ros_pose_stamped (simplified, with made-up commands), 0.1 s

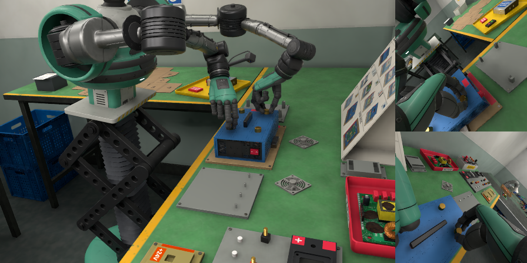R 404 -41 91, 1 0 -100, 44 -90 1, 9, tips 14 33 124, 23 57 125, 5 57 125, -10 43 56, -22 42 51. L 486 97 89, 0 0 -100, 99 -15 0, 9, tips 15 -34 124, 24 -59 126, 6 -59 125, -10 -42 56, -22 -42 51. Base. Camera 681 -938 492, -36 84 -41, 93 36 -8
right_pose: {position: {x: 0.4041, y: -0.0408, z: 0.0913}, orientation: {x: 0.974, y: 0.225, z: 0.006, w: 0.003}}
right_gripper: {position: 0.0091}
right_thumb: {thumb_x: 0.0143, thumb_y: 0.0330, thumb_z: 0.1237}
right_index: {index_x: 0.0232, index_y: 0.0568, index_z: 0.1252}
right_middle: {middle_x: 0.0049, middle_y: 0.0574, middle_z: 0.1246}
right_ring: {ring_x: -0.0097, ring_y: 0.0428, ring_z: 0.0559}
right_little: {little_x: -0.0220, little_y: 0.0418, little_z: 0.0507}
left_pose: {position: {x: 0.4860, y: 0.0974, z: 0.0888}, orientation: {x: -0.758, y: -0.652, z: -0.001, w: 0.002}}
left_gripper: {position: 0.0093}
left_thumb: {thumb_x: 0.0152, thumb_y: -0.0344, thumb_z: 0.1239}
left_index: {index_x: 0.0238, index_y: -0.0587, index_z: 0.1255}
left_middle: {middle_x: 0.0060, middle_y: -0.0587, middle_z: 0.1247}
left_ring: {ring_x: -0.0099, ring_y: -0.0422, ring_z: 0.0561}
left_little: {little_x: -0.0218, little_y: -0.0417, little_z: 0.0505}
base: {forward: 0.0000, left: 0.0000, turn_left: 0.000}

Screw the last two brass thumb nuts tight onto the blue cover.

right_pose: {position: {x: 0.4039, y: -0.0422, z: 0.0925}, orientation: {x: 0.974, y: 0.226, z: 0.003, w: 0.003}}
right_gripper: {position: 0.0000}
right_thumb: {thumb_x: 0.0163, thumb_y: 0.0465, thumb_z: 0.1192}
right_index: {index_x: 0.0222, index_y: 0.0503, index_z: 0.1227}
right_middle: {middle_x: 0.0049, middle_y: 0.0519, middle_z: 0.1221}
right_ring: {ring_x: -0.0098, ring_y: 0.0430, ring_z: 0.0559}
right_little: {little_x: -0.0216, little_y: 0.0418, little_z: 0.0506}
left_pose: {position: {x: 0.4857, y: 0.0982, z: 0.0895}, orientation: {x: -0.757, y: -0.654, z: -0.003, w: 0.003}}
left_gripper: {position: 0.0000}
left_thumb: {thumb_x: 0.0157, thumb_y: -0.0474, thumb_z: 0.1194}
left_index: {index_x: 0.0223, index_y: -0.0507, index_z: 0.1230}
left_middle: {middle_x: 0.0060, middle_y: -0.0532, middle_z: 0.1222}
left_ring: {ring_x: -0.0100, ring_y: -0.0428, ring_z: 0.0561}
left_little: {little_x: -0.0215, little_y: -0.0417, little_z: 0.0504}
base: {forward: -0.0001, left: 0.0000, turn_left: 0.000}
